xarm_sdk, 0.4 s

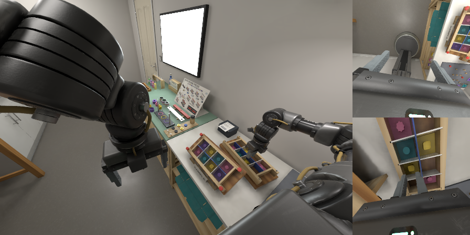R 341 -621 976, 0 0 -100, -7 -100 0, 24. L 316 -19 1285, 0 0 -100, 0 -100 0, 110. Base. Camera 130 -35 1588, 73 -32 -60, -40 -91 0
right.set_servo_cartesian([340.6, -620.6, 976.2, -180.0, -0.1, -3.9])
right.set_gripper_position(182)
left.set_servo_cartesian([315.8, -19.3, 1284.6, -180.0, 0.0, 0.0])
left.set_gripper_position(850)
base.move(0.0, 0.0, 0.0)

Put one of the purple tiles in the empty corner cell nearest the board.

right.set_servo_cartesian([340.5, -620.7, 975.7, -179.9, 0.0, -3.8])
left.set_servo_cartesian([315.8, -19.5, 1284.6, -180.0, 0.0, 0.0])
base.move(0.0, 0.0, -0.4)
